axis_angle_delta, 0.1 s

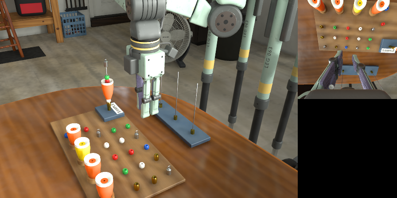R 657 147 902, -1 -1 -100, -7 -100 1, 27. Base. Camera 1004 630 1258, -52 -70 -49, -80 59 1

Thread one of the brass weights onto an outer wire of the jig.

position: 2.2 4.1 -2.2; rotation: 0.12 -0.81 -0.58 0.9
base: 0.0 0.0 0.0
